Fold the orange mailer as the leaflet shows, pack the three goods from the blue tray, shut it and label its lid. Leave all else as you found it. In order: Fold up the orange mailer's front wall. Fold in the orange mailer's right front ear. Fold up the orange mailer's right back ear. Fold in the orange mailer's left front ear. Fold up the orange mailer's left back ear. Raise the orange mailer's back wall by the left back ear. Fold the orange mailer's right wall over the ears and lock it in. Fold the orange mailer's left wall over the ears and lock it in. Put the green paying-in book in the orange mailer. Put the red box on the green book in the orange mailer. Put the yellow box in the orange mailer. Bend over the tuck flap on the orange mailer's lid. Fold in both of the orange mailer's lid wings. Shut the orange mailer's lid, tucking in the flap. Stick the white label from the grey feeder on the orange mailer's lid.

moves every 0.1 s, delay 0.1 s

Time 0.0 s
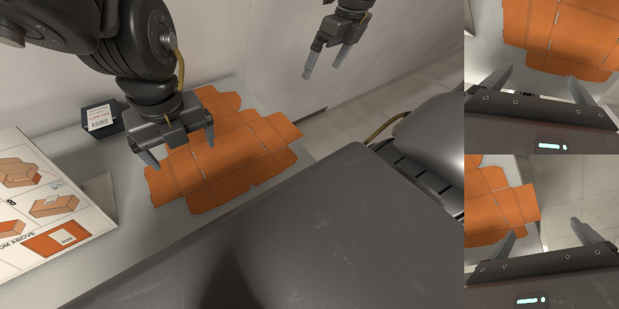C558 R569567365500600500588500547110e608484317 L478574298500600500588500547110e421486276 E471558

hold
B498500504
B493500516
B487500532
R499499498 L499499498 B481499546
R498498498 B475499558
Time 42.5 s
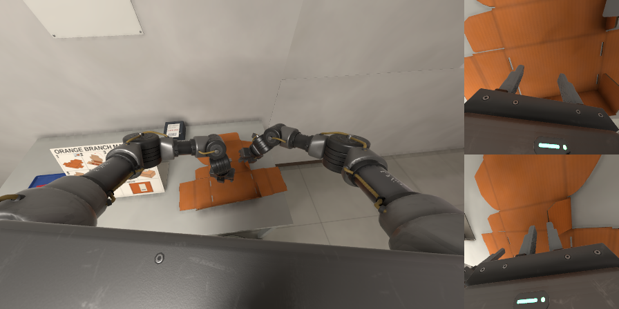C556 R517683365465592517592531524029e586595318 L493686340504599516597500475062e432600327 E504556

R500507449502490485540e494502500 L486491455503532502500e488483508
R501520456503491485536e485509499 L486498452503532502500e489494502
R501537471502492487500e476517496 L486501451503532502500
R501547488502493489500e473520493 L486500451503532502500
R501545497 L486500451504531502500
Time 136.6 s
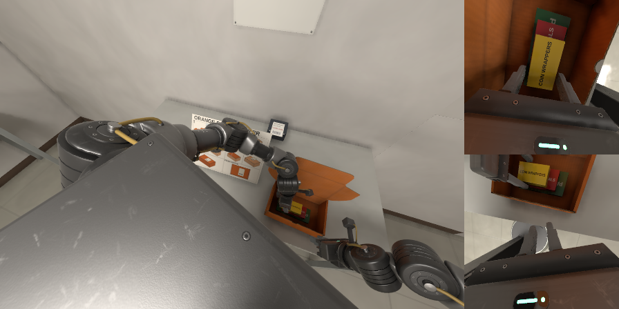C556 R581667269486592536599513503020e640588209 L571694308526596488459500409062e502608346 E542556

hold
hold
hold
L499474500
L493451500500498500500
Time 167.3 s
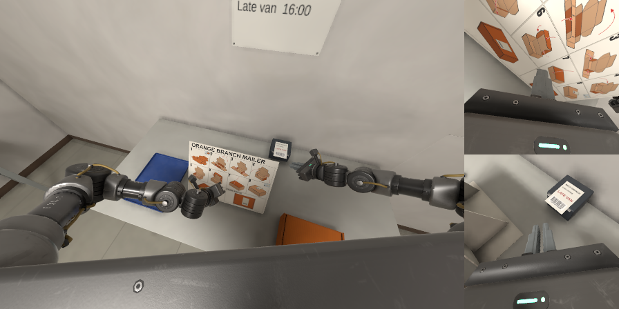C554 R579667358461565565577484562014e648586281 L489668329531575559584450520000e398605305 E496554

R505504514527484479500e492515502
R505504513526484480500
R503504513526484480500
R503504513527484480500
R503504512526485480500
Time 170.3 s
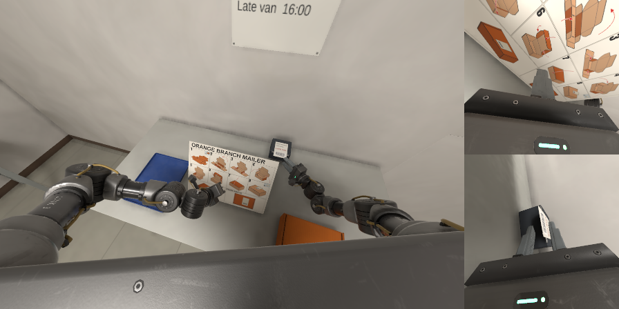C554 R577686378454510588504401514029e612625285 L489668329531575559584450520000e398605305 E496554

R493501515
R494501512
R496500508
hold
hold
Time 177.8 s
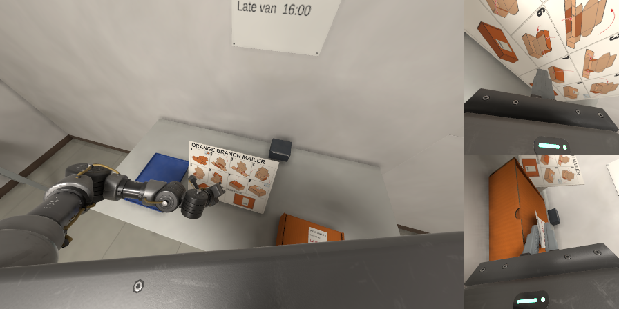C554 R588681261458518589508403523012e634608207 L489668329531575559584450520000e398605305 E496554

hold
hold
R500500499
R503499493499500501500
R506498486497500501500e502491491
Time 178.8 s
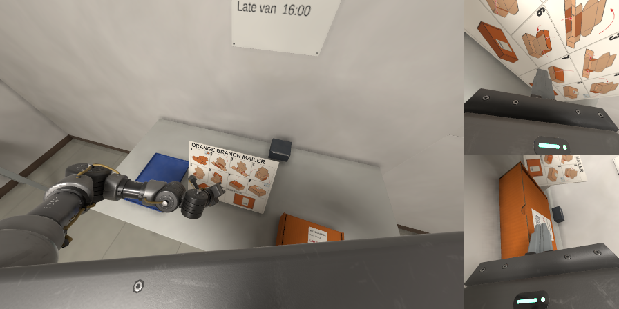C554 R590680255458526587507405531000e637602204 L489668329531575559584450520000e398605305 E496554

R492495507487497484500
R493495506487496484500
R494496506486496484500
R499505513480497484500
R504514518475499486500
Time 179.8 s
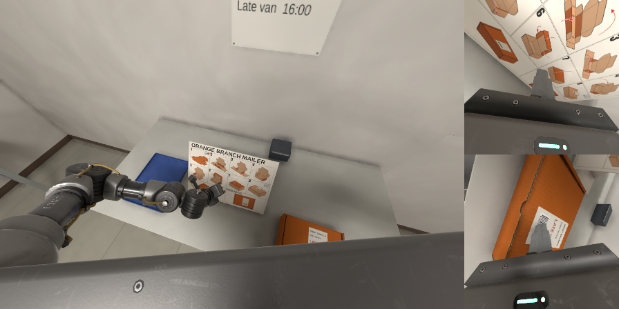C554 R588684263474577558469436570000e652589223 L489668328531575559584450520000e398605304 E496554

R501491503
R507491520
R512495534
R510503528
R504509512
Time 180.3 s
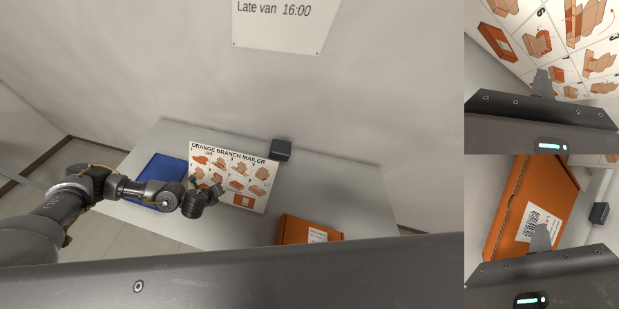C554 R591682270474577558469436570000e654586228 L489668329531575559584450520000e398605305 E496554

R500509501
R500504498
R500497499
R501492502
R507491519
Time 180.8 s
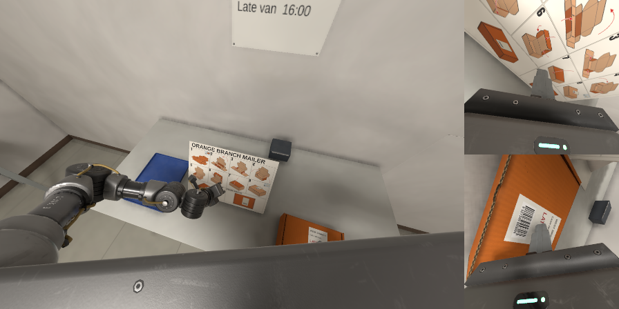C554 R592684273474577559469436570000e654587230 L489668329531575559584450520000e398605305 E496554

R512495533
R509503528
R503509511
R500509500
hold
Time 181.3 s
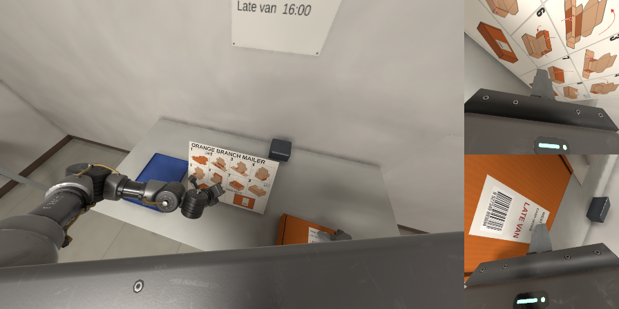C554 R595684282474577558469436570000e656584234 L489668328531575559584450520000e398605304 E496554

R500498499
R500494499
R500493500
hold
hold
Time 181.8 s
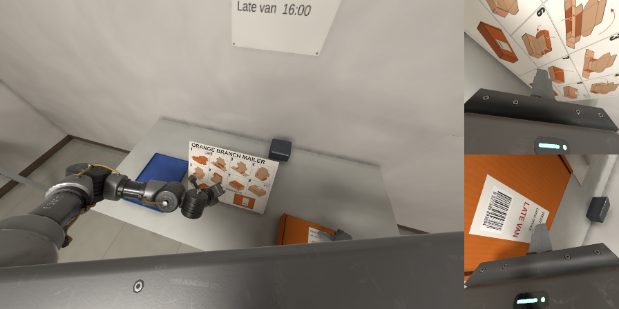C554 R595682282474577558469436570000e656584235 L489668329531575559584450520000e398605304 E496554

R500500499
hold
hold
R503479499 L500500500500500500540
R509459497500500500540 L500500500500500500540
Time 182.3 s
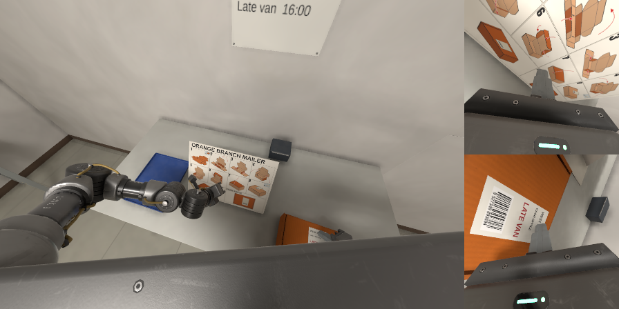C554 R595682282474577558469436570000e656584235 L489668329531575559584450520000e398605305 E496554

R519453492500500500540 L500500500500500500540
R529458489500500500540 L499500500500500500540
R535462487500500500540 L500500500500500500540
R537464487500500500540 L500500500500500500540
R531470489501500500540 L500500500500500500540
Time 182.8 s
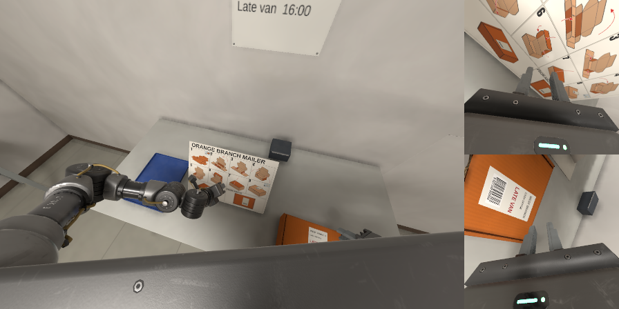C554 R606662278474577558469436570029e662560248 L489668329531575559584450520042e398605305 E496554

R522478492501499500540 L500500500500500500540
R512488495501500500540 L500500500500500500539
R505495498500500500538
hold
hold
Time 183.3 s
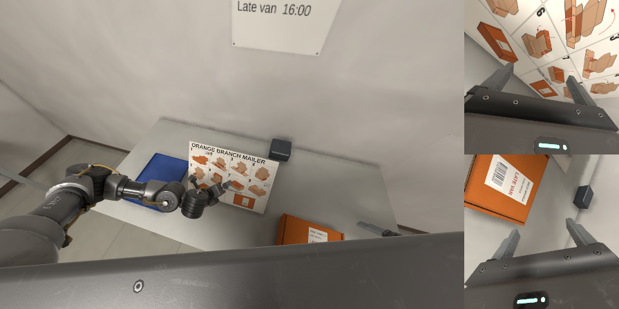C554 R616652274474577558468436570101e661549257 L489668329531575559584450520110e398605305 E496554

hold
hold
hold
hold
hold
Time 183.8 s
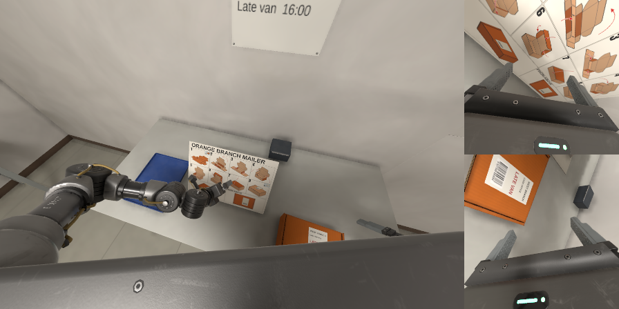C554 R616652274473577558468436570110e661549257 L489668329531575559584450520110e398605305 E496554

hold
hold
hold
hold
hold
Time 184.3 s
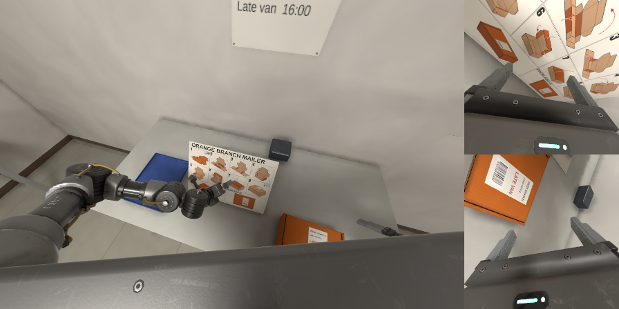C554 R616652274473577558468436570110e661549257 L489668329531575559584450520110e398605305 E496554

done
